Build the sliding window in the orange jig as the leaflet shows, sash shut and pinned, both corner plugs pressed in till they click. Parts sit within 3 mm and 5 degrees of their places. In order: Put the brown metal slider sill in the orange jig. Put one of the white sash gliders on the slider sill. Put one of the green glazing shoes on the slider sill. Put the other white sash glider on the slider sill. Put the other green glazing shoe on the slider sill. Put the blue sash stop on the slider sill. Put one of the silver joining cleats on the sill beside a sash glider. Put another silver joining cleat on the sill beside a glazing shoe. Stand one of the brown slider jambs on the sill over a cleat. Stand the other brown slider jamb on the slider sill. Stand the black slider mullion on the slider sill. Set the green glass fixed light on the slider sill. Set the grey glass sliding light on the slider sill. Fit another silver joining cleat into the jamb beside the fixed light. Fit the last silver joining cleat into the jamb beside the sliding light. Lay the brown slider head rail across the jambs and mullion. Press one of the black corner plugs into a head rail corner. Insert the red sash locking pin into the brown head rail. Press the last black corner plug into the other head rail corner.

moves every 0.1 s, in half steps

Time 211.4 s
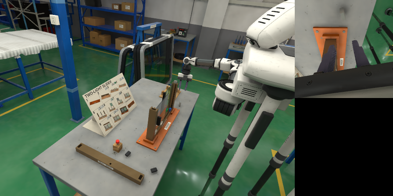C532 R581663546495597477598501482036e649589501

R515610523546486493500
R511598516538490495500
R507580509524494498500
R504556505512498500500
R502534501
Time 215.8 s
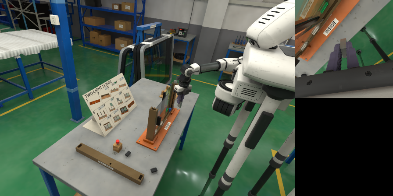C532 R562651481500600500586500551012e651582497

R444448411500474500500e414486542
R444448411500474500500e401498546
R443448412498474499500e391496542
R441448416497474501500e377500534
R437448418498474499500e369492525
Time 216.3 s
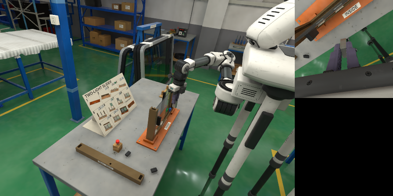C532 R548637458500600500572500569012e624579507

R431450424500474500500e368482510
R421452432500474500500e361494503
R415454440499472502500e366500495
R406460454499472502500e377494483
R407472465500476500500
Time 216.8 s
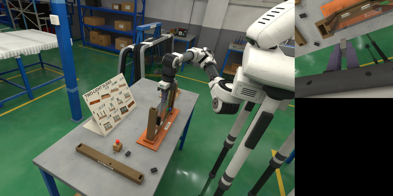C532 R528625442500600500553500584012e590577507

R424496476500482500500
R448518486500488500500
R473524495499494502500
R491518499
R500510500
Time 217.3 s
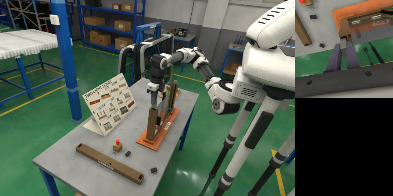C532 R516627438500600500545500589012e578577504

hold
hold
hold
R501506503
R501512503
R500516500
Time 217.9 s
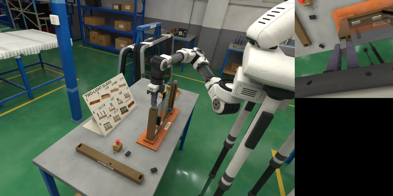C532 R516629439500600499545500589012e578578505

R500520500
R500524500
R500526500
R500524500
R500522500
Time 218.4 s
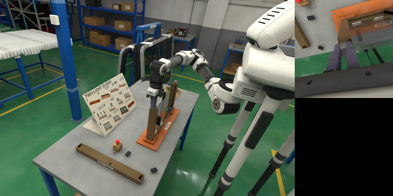C532 R516635439500600499545500589012e577580505

hold
hold
R500502500
hold
R500502500500498500512
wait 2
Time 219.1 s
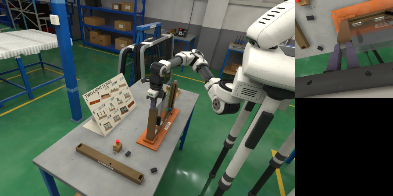C532 R516636439500600500544500590012e577581505

hold
hold
hold
R500496500
R500482500
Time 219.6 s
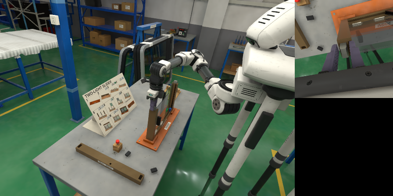C532 R516637439500600499544500590024e577581505

R500466500500500500540
R500454500500500500540
R500450500500500500540
R500462500500500500535
R500478500
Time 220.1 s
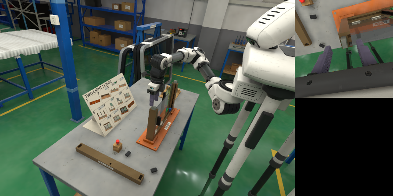C532 R516626439500600500544500590059e578577504

R500490500
hold
hold
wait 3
B499501500
B499504500
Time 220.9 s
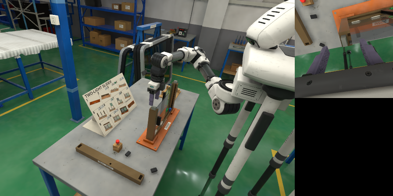C532 R516625439500600500544501590066e578576504

B499507500
R498500499 B498512500
B497516500
B496520500
B496523500
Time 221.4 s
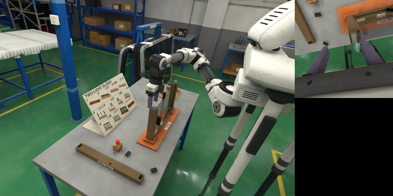C532 R514625431500600499544501590066e577576498

B495526500
B495530500
B494533500
B494536500
B493538500
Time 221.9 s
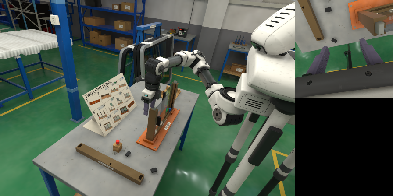C532 R509625417500600500544501590066e572576482

B493541501
B492543501
B492545500
B492546500
B492546500
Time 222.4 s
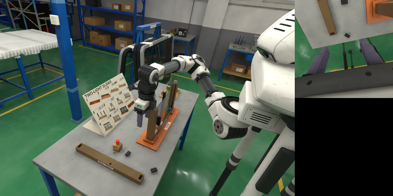C532 R502625393500600500544501590066e565576461

B492547500
B492547500
B492547500
B492547500
B492546500
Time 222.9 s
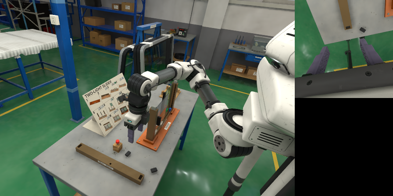C532 R494625370500600500544501590066e558576438

B492545501
B492543501
B492542500
B493539500
B494537500
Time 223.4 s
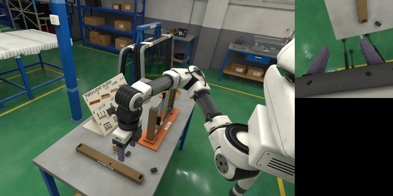C532 R489625351500600500544500590066e551576416

B494534500
B494531500
B495528500
B496524500
B496521500
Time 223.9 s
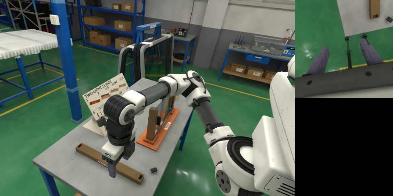C532 R484625335500600500544500590066e546576401

B497517500
B498513500
B499509500
hold
hold
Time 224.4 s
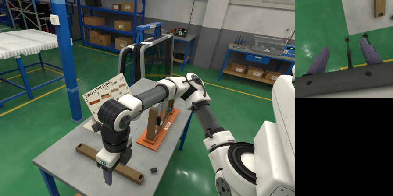C532 R482625330500600500544500590066e544576395

hold
hold
hold
hold
R495514516
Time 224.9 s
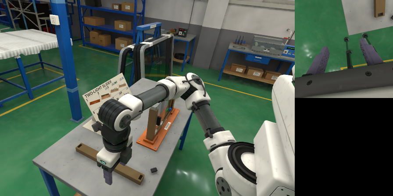C532 R482625330500600500544500590066e544576395

R489530535
R481548556
R475562569
R472570579
R470572582
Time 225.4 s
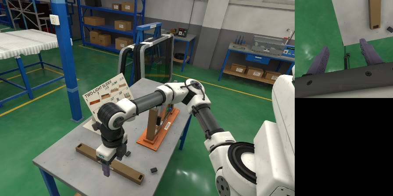C532 R476639346500600499544501590066e548585400

R472572583
R472574583
R472574583
R471572585
R471572585
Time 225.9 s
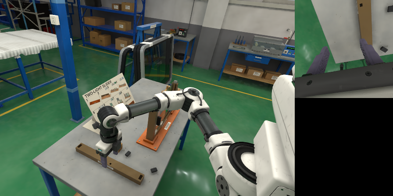C532 R469658368500600499544501590066e552596403

R470572582
R470574582502500501500
R471574580
R473578577
R475578569
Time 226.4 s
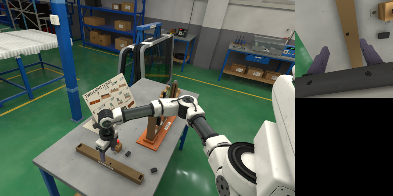C532 R461678388500600499544501590066e550607404

R481572547
R487560525e490538497
R495540509
R498522503
R500508500
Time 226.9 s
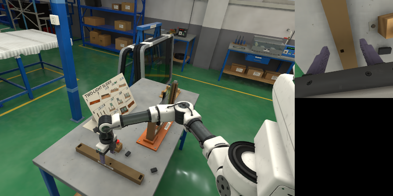C532 R459689393499600499544501590066e548615404

hold
hold
hold
R500514500
R499528502
R499538502
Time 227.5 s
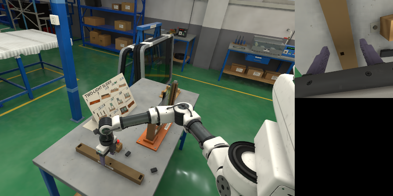C532 R459693393499600499544501590066e548616404

R500538500
R500536500500498500500
R498532499
R500520500
hold
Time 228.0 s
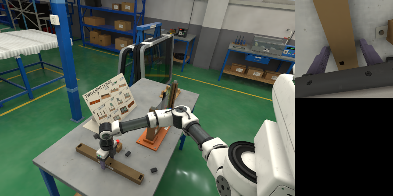C532 R459700393499600499544501590066e547620403

hold
R500498500500500500460
R500500500500500500460
R498500499500500500460
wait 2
R500500500500500500460
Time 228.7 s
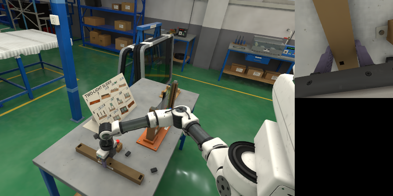C532 R459700393499600499544501590044e547620403

R500500500500500500490
R500500500500500500490
R500500500500500500490
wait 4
R502480501
R502458504500498500500
R509426512500492500500
R517402522500482500500
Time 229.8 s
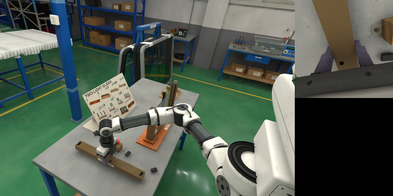C532 R460693394500600499541501591044e548616404

R526388531500476500500
R531388534501472498500
R535390539501470498500e541452506
R535390539499468497500e536456503
R535390539498468499500e535452500
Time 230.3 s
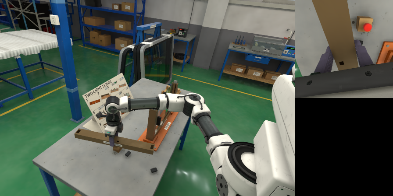C532 R467665403500600500517500599044e558603405

R534388541500468500500
R536390542500468500500
R536390542501468498500
R537394543501468498500
R540398547501468498500
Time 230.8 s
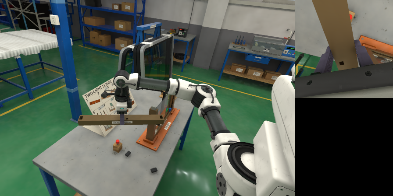C532 R476637413501600500487500599044e565590404

R550408557500466500500
R558420567500464500500
R569440576501464498500
R575458582501466498500
R578478588501466498500
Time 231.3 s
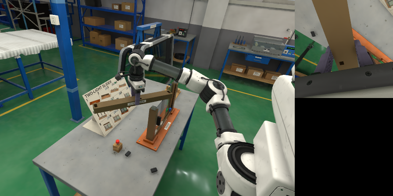C532 R492620431501600501456500590044e574584403

R580490589501468498500
R580498589501468498500
R580498589500468500500
R580498589500468500500
R580498589501470498500
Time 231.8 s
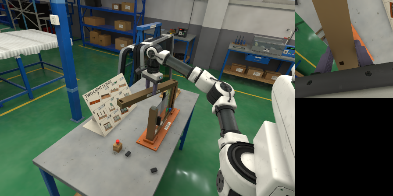C532 R512618454501600501431500572044e582586403

R580498589503470499500
R580500589503468499500
R580504589503468499500
R574510583501470498500
R557522564501478498500
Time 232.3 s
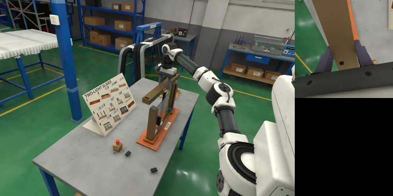C532 R530619475500600502415499552044e580587403

R537534543501486498500
R517530522503494499500
R505520508
hold
R498500499
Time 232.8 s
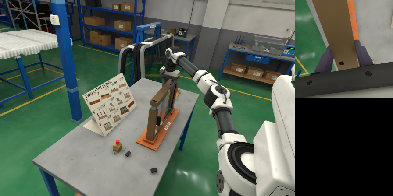C532 R537626483500600503410499544044e579590404

hold
hold
R501502498
R503504499
R503506499
R502504501
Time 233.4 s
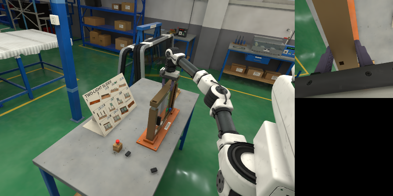C532 R537627483500600503410499544044e580591404

R500506500
R501506498
R501506498
R503506499
R503506499
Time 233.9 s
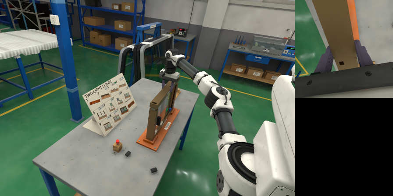C532 R537629483500600503410499544044e581592404

R501504498
R501502498500498500500
R498500499
R497500501
R493500500
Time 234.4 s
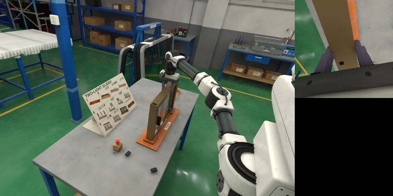C532 R537631482500600503410499544044e582593404

R496502500
hold
R501500498
hold
R501500498
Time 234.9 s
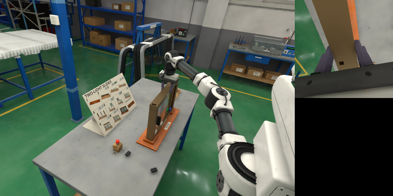C532 R537632482500600503410499544044e581593404

hold
R502500501
hold
R500500500
hold
